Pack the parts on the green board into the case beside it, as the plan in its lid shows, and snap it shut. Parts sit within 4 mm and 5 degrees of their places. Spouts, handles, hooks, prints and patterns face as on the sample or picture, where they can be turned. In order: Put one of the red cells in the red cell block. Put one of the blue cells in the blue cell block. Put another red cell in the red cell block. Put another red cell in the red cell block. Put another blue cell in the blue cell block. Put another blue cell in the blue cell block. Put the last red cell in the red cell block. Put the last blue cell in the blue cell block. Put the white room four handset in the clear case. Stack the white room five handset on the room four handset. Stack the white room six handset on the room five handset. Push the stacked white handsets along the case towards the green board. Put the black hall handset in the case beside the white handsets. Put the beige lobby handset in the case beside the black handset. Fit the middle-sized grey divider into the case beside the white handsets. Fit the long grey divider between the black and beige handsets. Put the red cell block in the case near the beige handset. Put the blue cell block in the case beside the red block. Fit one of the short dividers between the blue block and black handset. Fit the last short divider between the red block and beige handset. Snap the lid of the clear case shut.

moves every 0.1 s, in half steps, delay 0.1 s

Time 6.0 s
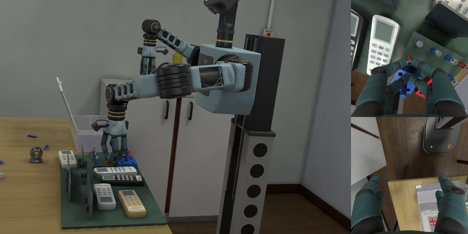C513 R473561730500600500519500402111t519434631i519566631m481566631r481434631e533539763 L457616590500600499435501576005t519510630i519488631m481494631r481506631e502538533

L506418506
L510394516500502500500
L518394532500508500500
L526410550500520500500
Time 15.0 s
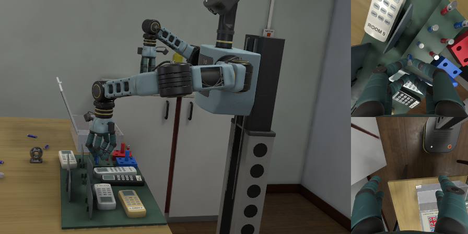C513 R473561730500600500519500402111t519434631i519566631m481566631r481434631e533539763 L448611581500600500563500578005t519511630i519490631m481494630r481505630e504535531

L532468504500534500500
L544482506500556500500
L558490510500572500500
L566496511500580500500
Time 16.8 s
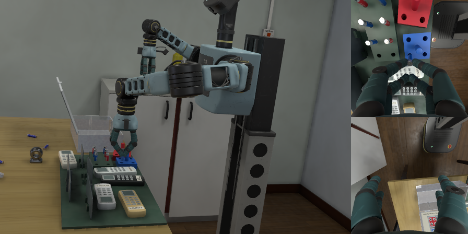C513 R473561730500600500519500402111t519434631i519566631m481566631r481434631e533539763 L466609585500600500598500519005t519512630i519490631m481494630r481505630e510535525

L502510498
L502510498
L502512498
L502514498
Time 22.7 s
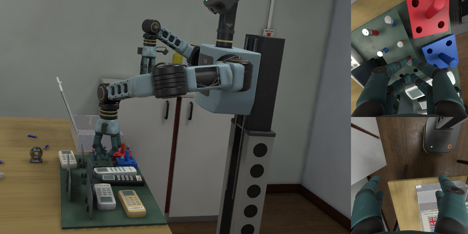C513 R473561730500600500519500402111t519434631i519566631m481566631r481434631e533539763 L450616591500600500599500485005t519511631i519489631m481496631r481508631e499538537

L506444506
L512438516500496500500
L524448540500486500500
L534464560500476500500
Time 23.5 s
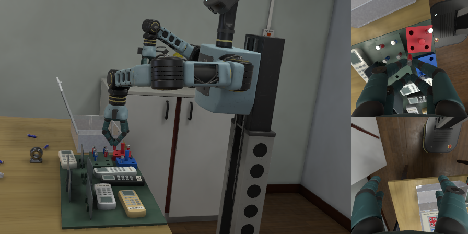C513 R473561730500600500519500402111t519434631i519566631m481566631r481434631e533539763 L456606603500600500600500500005t519511631i519489631m481496631r481508631e497534540

L510522514
L506516506
hold
hold
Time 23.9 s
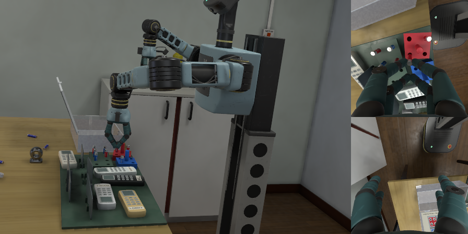C513 R473561730500600500519500402111t519434631i519566631m481566631r481434631e533539763 L457609605500600500600500502005t519511631i519489631m481496631r481508631e496535541

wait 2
L502500498
L500504498
L500506498
L502508498
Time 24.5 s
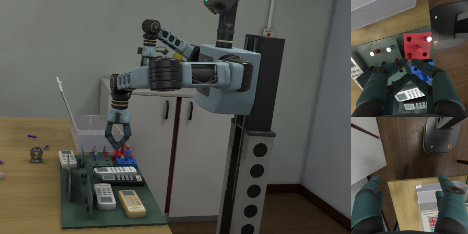C513 R473561730500600500519500402111t519434631i519566631m481566631r481434631e533539763 L457610605500600500600500502005t519511631i519489631m481496631r481508631e496535541

L502510498
L502512498
L502514500
L502514500
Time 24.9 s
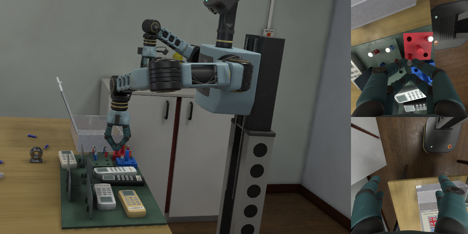C513 R473561730500600500519500402111t519434631i519566631m481566631r481434631e533539763 L457612605500600500600500502005t519511631i519489631m481496631r481508631e496536541

L502514500
L502514498
L502516498
L502514498
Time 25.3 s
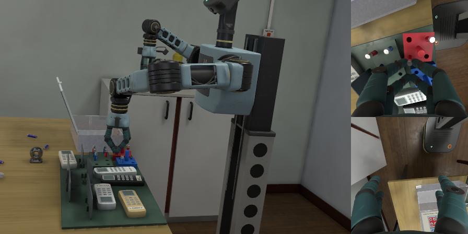C513 R473561730500600500519500402111t519434631i519566631m481566631r481434631e533539763 L457614605500600500600500502005t519511631i519489631m481496631r481508631e496537542

hold
hold
hold
hold
L502502498t500495498i500509496m500508496r500492496
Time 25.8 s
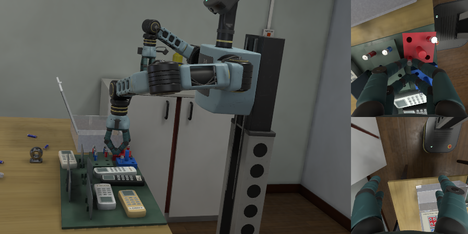C513 R473561730500600500519500402111t519434631i519566631m481566631r481434631e533539763 L457615605500600500600500502005t519511631i519489631m481496631r481508631e496538542

Lt500499500i500501500m500501500r500499500
Lt500502500i500498500m500498500r500502500
L502494500t500504500i500496500m500496500r500504500
L502478500t500506500i500494500m500491500r500507500
L502458500500498500500t500506500m500489500
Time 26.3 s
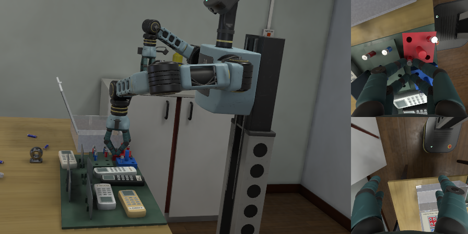C513 R473561730500600500519500402111t519434631i519566631m481566631r481434631e533539763 L457615605500600500600500502011t519514631i519486631m481493631r481511631e496538542

L500450498500494500500t500501500i500498500r500505500
L498452496500488500500
L494464494500474500500
L492478494500456500500
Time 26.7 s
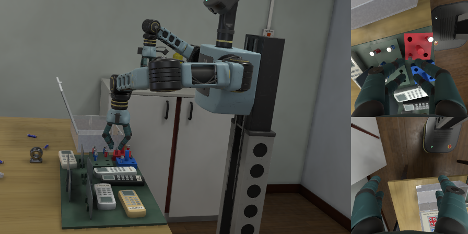C513 R473561730500600500519500402111t519434631i519566631m481566631r481434631e533539763 L457608605500600500600500505017t519517631i519483631m481484632r481516631e496535541

L488488492500438500500
L488492492500424500500
L488496490500416500500
L488500490500414500500
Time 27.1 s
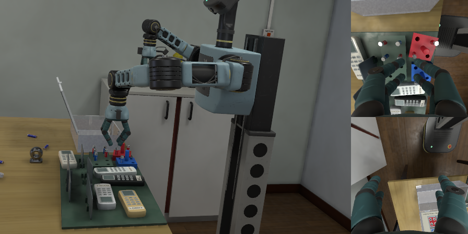C513 R473561730500600500519500402111t519434631i519566631m481566631r481434631e533539763 L455606604500600500593500536017t519516631i519483631m481483632r481517631e496534541

L490502492500420500500
L492504494500430500500
L492512494500448500500
L492522494500466500500
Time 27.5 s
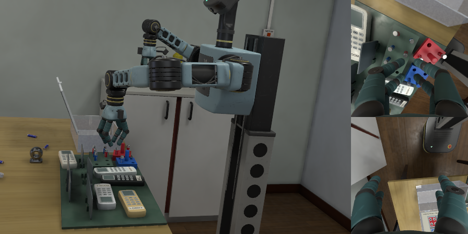C513 R473561730500600500519500402111t519434631i519566631m481566631r481434631e533539763 L453607603500600500571500570017t519516631i519483631m481483632r481517631e496535541

L494520494
L496514496500492502500
hold
hold
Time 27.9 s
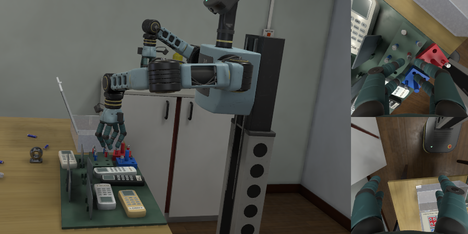C513 R473561730500600500519500402111t519434631i519566631m481566631r481434631e533539763 L452610602500600500563500578017t519516631i519483631m481483632r481517631e496537542

hold
hold
L502512498
L502526498502500500500
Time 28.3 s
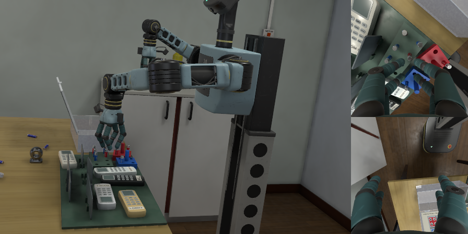C513 R473561730500600500519500402111t519434631i519566631m481566631r481434631e533539763 L452610602500600500563500578017t519516631i519483631m481483632r481517631e496537542

L504536498e498512504
L504538500
hold
L502516500
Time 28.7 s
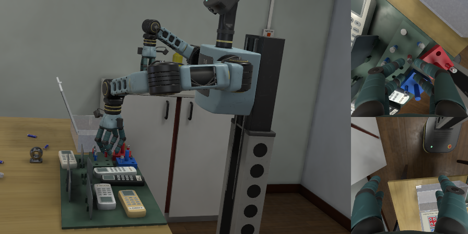C513 R473561730500600500519500402111t519434631i519566631m481566631r481434631e533539763 L452615602500600501563500578017t519516631i519483631m481483632r481517631e495539542

hold
hold
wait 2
L502498498t500496501i500506500m500506500r500494500
Lt500496501
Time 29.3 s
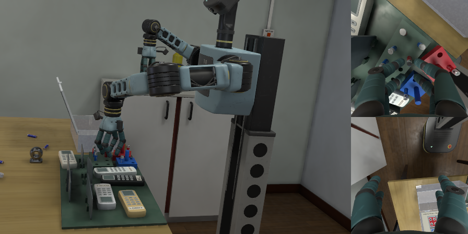C513 R473561730500600500519500402111t519434631i519566631m481566631r481434631e533539763 L452616602500600501563500578016t519516631i519483631m481483632r481517631e495539542

Lt500495500i500506500m500506500
Lt500493500i500506500m500506500r500494500
Lt500498499i500501499m500506499r500494499
Li500501499m500506500r500494500
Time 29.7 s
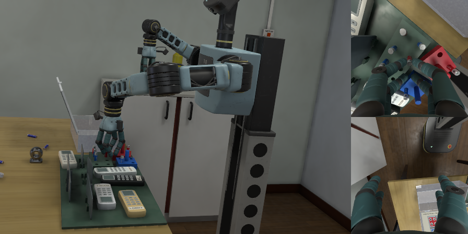C513 R473561730500600500519500402111t519434631i519566631m481566631r481434631e533539763 L452616602500600501563500578007t519511632i519488632m481491632r481509631e495539542

Lt500495498i500507498m500503499r500497499
Lt500492498i500512496m500507497r500494497
Lt500489496i500516493m500512493r500489494
Li500517493r500489494
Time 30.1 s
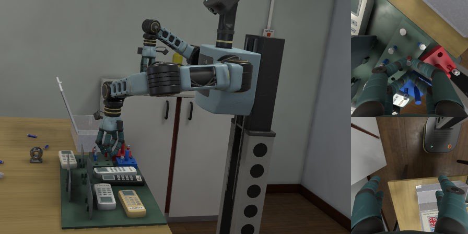C513 R473561730500600500519500402111t519434631i519566631m481566631r481434631e533539763 L452616602500600501563500578006t519510632i519488632m481494631r481506631e495539542

L502488498
L502470498
L506444500
L512418502
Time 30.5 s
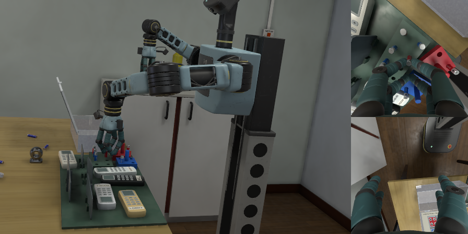C513 R473561730500600500519500402111t519434631i519566631m481566631r481434631e533539763 L452614602500600501563500578005t519510631i519489632m481494630r481506630e496537542

L524412506500494500500
L536420510500486500500
L554442516500472498500
L576466525500456498500
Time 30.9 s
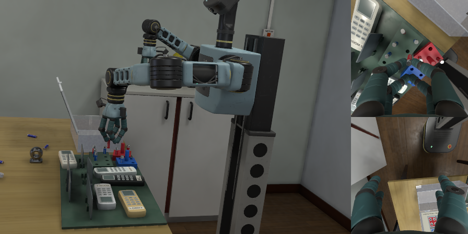C513 R473561730500600500519500402111t519434631i519566631m481566631r481434631e533539763 L455602603499600501560500580005t519510631i519489632m481494630r481506630e497532539

L582486525500450498500
L578506523500452500500
L562522519500464500500
L548538514
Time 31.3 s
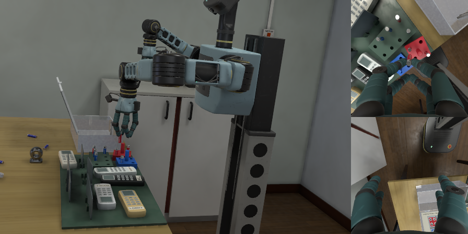C513 R473561730500600500519500402111t519434631i519566631m481566631r481434631e533539763 L467600607499600500539500592005t519510631i519489632m481494630r481506630e498531538

L532546510
L522552506500496498500e494518508
L512544502
hold
